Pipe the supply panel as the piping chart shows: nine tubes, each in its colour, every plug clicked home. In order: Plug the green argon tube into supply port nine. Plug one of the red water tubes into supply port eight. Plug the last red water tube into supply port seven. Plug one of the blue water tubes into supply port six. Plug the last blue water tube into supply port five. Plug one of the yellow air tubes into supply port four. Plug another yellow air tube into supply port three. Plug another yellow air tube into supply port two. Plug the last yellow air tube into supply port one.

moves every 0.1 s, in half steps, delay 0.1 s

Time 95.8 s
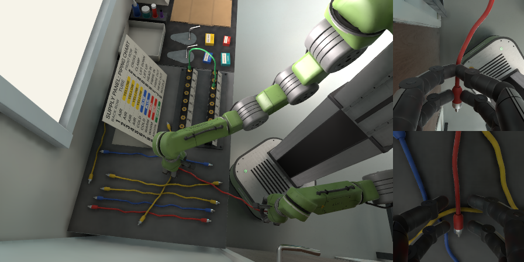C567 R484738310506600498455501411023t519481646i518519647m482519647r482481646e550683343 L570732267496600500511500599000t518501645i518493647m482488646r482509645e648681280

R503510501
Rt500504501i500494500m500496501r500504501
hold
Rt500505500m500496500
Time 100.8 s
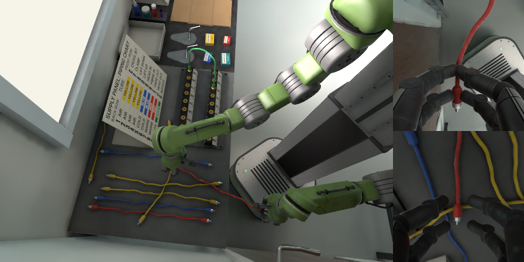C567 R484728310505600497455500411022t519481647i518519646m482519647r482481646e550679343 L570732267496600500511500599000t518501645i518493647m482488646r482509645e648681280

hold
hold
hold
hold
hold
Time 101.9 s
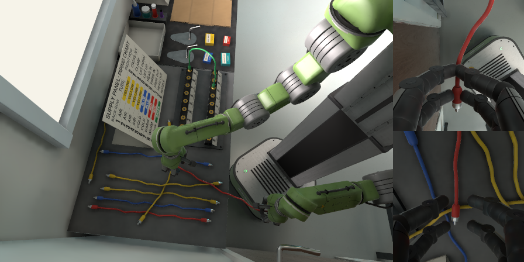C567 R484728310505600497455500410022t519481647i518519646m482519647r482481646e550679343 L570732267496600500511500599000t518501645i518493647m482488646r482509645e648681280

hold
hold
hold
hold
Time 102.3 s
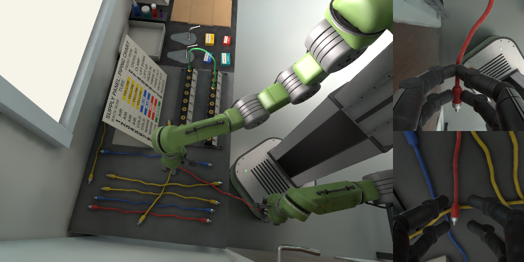C567 R484728310505600497455500410022t519481647i518519646m482519647r482481646e550679343 L570732267496600500511500599000t518501645i518493647m482488646r482509645e648681280

hold
hold
hold
hold
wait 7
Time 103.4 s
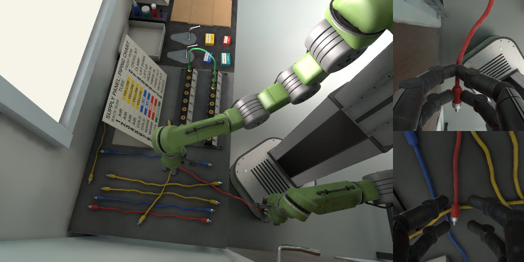C567 R484728310505600497455500410022t519481647i518519646m482519647r482481646e550679343 L570732267496600500511500599000t518501645i518493647m482488646r482509645e648681280

hold
hold
hold
hold
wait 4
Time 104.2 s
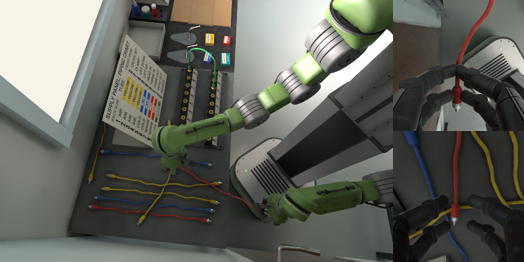C567 R484728310505600497455500410022t519481647i518519646m482519647r482481646e550679343 L570732267496600500511500599000t518501645i518493647m482488646r482509645e648681280

hold
hold
hold
hold
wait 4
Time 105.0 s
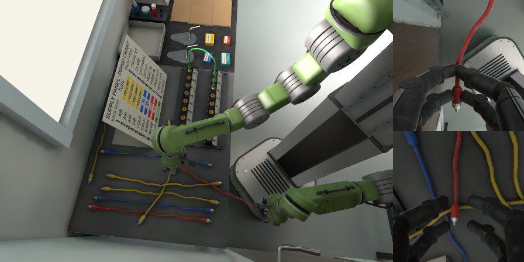C567 R484728310505600497455500410022t519481647i518519646m482519647r482481646e550679343 L570732267496600500511500599000t518501645i518493647m482488646r482509645e648681280

hold
hold
hold
hold
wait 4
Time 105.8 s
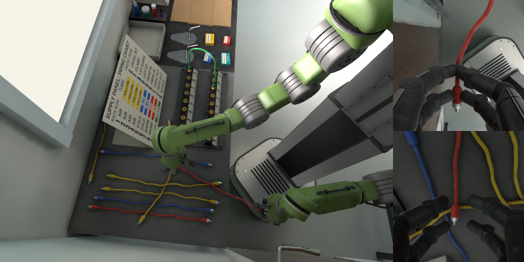C567 R484728310505600497455500410022t519481647i518519646m482519647r482481646e550679343 L570732267496600500511500599000t518501645i518493647m482488646r482509645e648681280

hold
hold
hold
hold
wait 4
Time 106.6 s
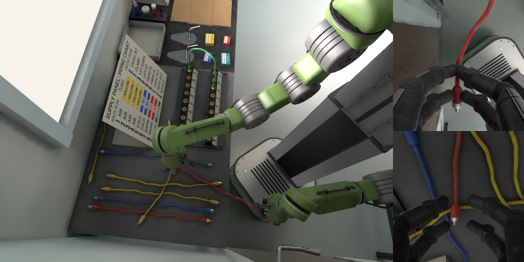C567 R484728310505600497455500410022t519481647i518519646m482519647r482481646e550679343 L570732267496600500511500599000t518501645i518493647m482488646r482509645e648681280

hold
hold
hold
hold
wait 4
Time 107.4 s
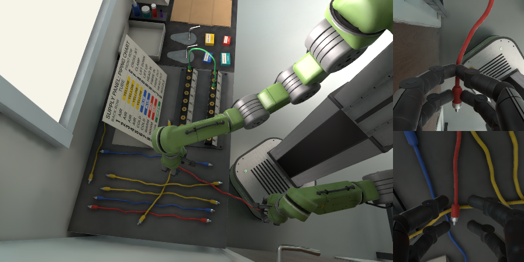C567 R484728310505600497455500410022t519481647i518519646m482519647r482481646e550679343 L570732267496600500511500599000t518501645i518493647m482488646r482509645e648681280

hold
hold
hold
hold
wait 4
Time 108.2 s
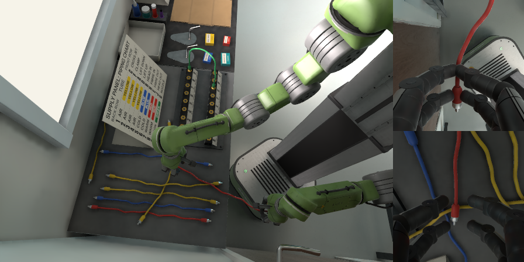C567 R484728310505600497455500410022t519481647i518519646m482519647r482481646e550679343 L570732267496600500511500599000t518501645i518493647m482488646r482509645e648681280

hold
hold
hold
hold
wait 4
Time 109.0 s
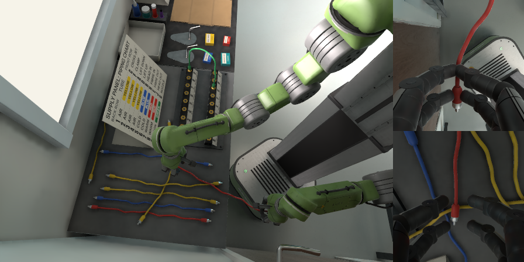C567 R484728310505600497455500410022t519481647i518519646m482519647r482481646e550679343 L570732267496600500511500599000t518501645i518493647m482488646r482509645e648681280

hold
hold
hold
hold
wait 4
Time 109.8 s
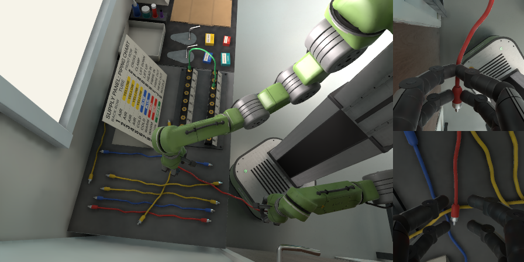C567 R484728310505600497455500410022t519481647i518519646m482519647r482481646e550679343 L570732267496600500511500599000t518501645i518493647m482488646r482509645e648681280

hold
hold
R509512497501504502500
R519528494503508503500
R527540493504512505500e528532501 Le498498501
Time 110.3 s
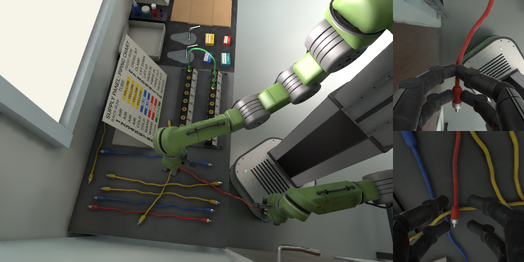C567 R485730310504600498454500411022t519481647i518519646m482519647r482481646e550680343 L570732267496600500511500599000t518501645i518493647m482488646r482509645e648681280

R527540491502512506500
R519536494501508504500
R508526497
R503522501
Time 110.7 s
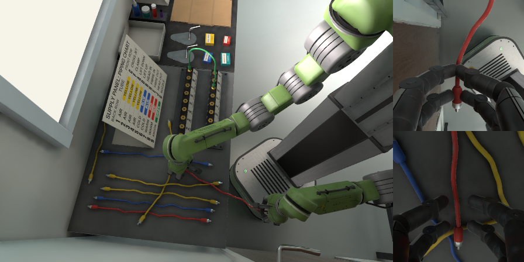C567 R489738308501600499448500415022t519481647i518519646m482519647r482481646e556685344 L570732267496600500511500599000t518501645i518493647m482488646r482509645e648680280

R500516500
R503508501 L509498497
L519498494
Rm500501500 L527498491
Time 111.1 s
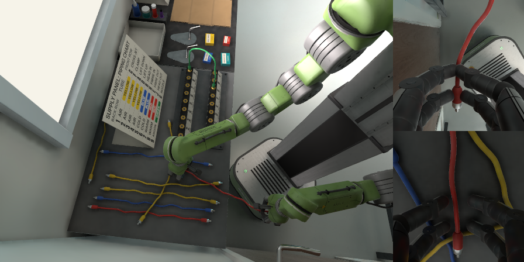C567 R489740308501600499448500415022t519481647i518519646m482518646r482481646e556686344 L571732266496600500511500599000t518501645i518493647m482488646r482509645e648680280

L528500490
Rm500501500 L528500490
L528500490
L528500489
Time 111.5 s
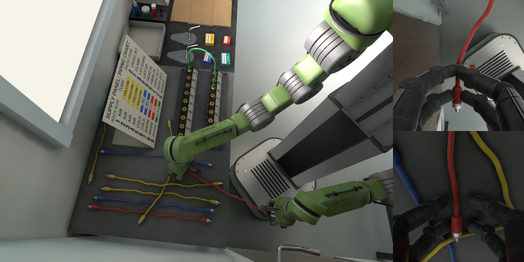C567 R489740308501600499448500415022t519481647i518519646m482519646r482481646e556687344 L577732264496600500511500599000t518501645i518493647m482488646r482509645e653680281

L528500490
L525500492
R502496499 L519498494
R507484496m500501501r500499501 L511500496
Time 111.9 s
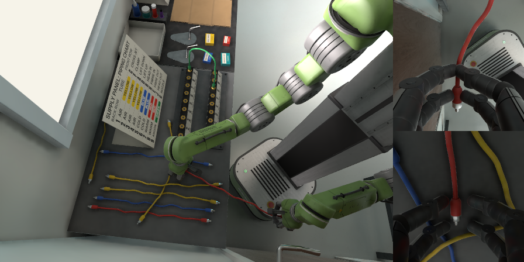C567 R489740308501600499448500415022t519481647i518519646m482519646r482481646e556687344 L582732262496600500511500599000t518501645i518493647m482488646r482509645e657680283

R514468491
R521454489
R525450487m500499500 L503498501
R523456488r500501499
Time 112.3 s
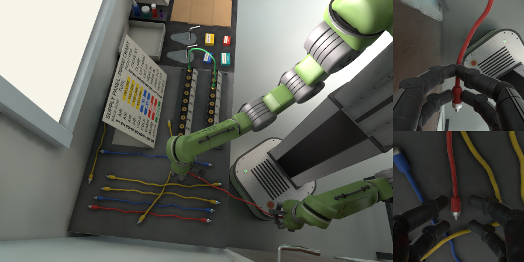C567 R492733306501600499448500415022t519481647i518519646m482520647r482480647e558685344 L583733262496600500511500599000t518501645i518493647m482488646r482509645e658679283

R518466490
R509482495
R504494499
hold
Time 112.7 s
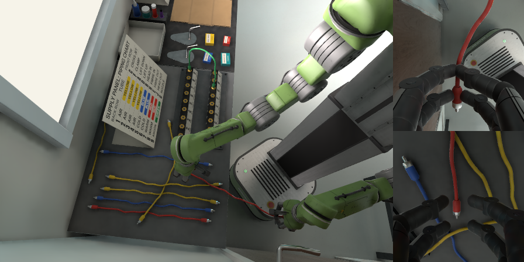C567 R495728305501600499448500415022t519481647i518519646m482519647r482481646e559683343 L583732262496600500511500599000t518501645i518493647m482488646r482509645e658679283

hold
hold
hold
hold
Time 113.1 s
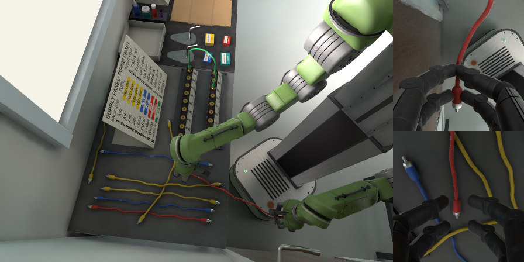C567 R495728305501600499448500415022t519481647i518519646m482519647r482481646e559683343 L583732262496600500511500599000t518501645i518493647m482488646r482509645e658679283

hold
hold
hold
hold
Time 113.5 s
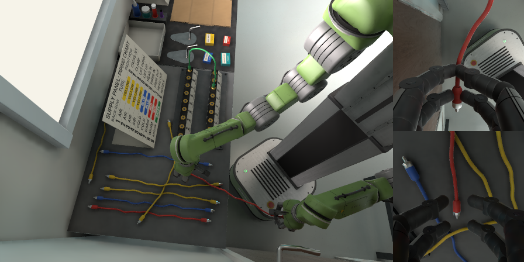C567 R495728305501600499448500415022t519481647i518519646m482519647r482481646e559683343 L583732262496600500511500599000t518501645i518493647m482488646r482509645e658679283

hold
hold
hold
hold
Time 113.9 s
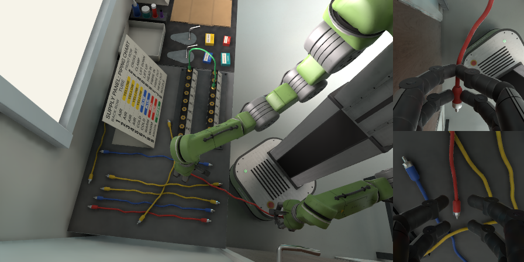C567 R495728305501600499448500415022t519481647i518519646m482519647r482481646e559683343 L583732262496600500511500599000t518501645i518493647m482488646r482509645e658679283

hold
hold
hold
hold
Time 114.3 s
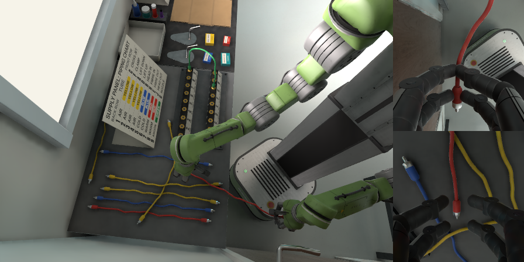C567 R495728305501600499448500415022t519481647i518519646m482519647r482481646e559683343 L583732262496600500511500599000t518501645i518493647m482488646r482509645e658679283

hold
hold
hold
R507526502499500496500
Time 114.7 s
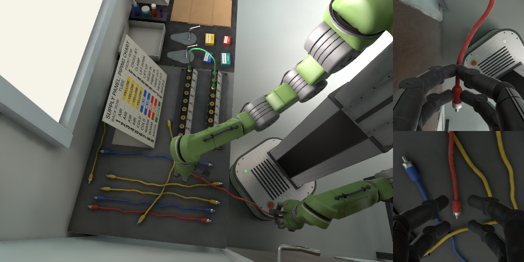C567 R495728305501600499448500415022t519481647i518519646m482519647r482481646e559683343 L583732262496600500511500599000t518501645i518493647m482488646r482509645e658679283

R511552502496500493500
R509558503
R505544503497498499500
R503530501
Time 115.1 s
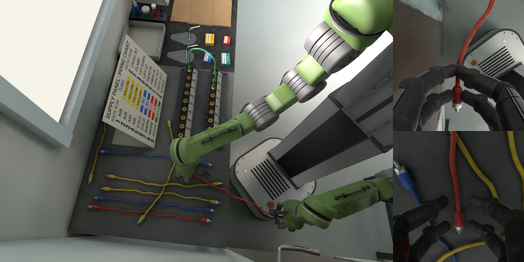C567 R496737305505600498448501415022t519481647i518519646m482519647r482481646e560686344 L583732262496600500511500599000t518501645i518493647m482488646r482509645e658679283

R503520501
hold
R503508503m500501500
hold
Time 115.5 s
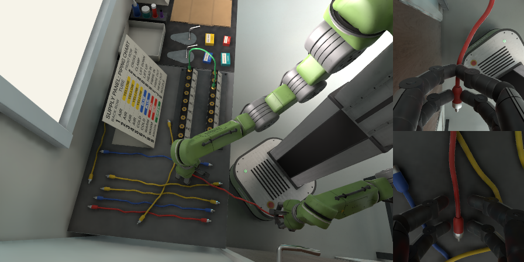C567 R496740305504600497449500414022t519481647i518519646m482518646r482482646e560687344 L583732262496600500511500599000t518501645i518493647m482488646r482509645e658679283

Rt500503500i500498500m500498500r500502501
R503506501t500505500i500495500m500496501r500503501
Rt500505500
Rt500505500i500495500m500496500r500504500
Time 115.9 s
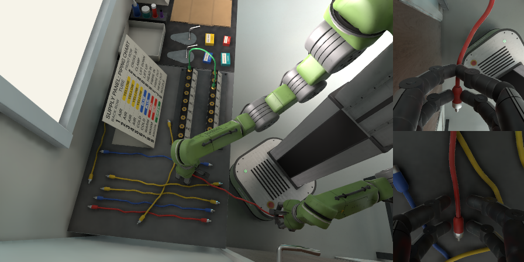C567 R496740305504600497449500414016t519485647i518516647m482517646r482482646e560687344 L583732262496600500511500599000t518501645i518493647m482488646r482509645e658679283

Rt500505500i500495500m500495500r500505500
Rt500505500i500495500m500495500r500505500
Rt500505500i500495500m500495500r500504500
Rt500505500i500495500m500501500r500499500
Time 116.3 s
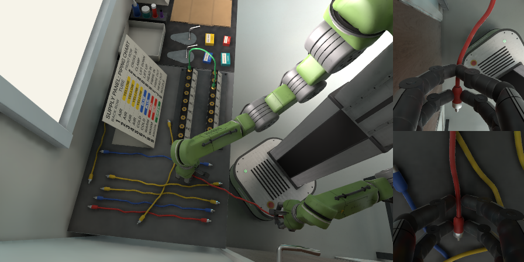C567 R496740304504600497449499414005t519490647i518511647m482513647r482486647e560687344 L583732262496600500511500599000t518501645i518493647m482488646r482509645e658679283

Rt500506500i500494500r500499500
Rt500507499i500493499
Rt500504499i500495499
Rt500517491i500477488m500481492r500519492
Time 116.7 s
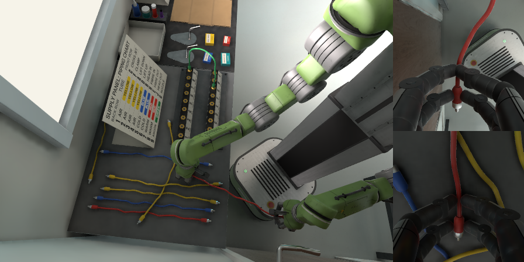C567 R496740305504600497449500414003t519492649i518511648m482514646r482486646e560687344 L583732262496600500511500599000t518501645i518493647m482488646r482509645e658679283

Rt500529482i500461474m500464479r500536479
Rt500538472i500450458m500454465r500545465
Ri500451459r500544466
Ri500452460r500543467
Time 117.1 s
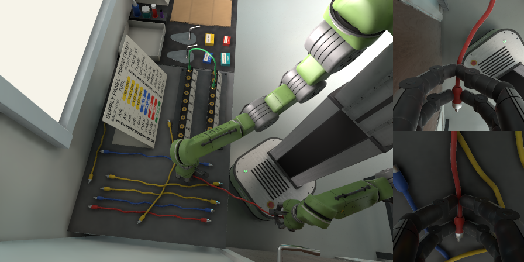C567 R496740305505600497449500414000t519493648i518509647m482512645r482490645e560687344 L583732262496600500511500599000t518501645i518493647m482488646r482509645e658679283

Rr500542468
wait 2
R504500501
R504492501
R503478501
R503464501m500456466
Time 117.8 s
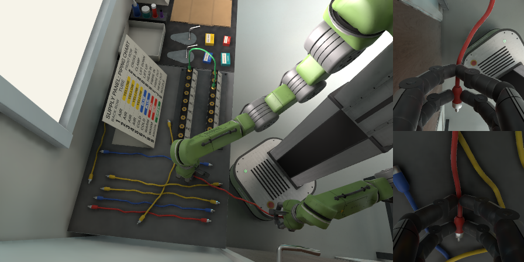C567 R496740305505600497449500414000t519493648i518509647m482511645r482490645e560687344 L583732262496600500511500599000t518501645i518493647m482488646r482509645e658679283

R503460501
R503462501
R501476502
hold
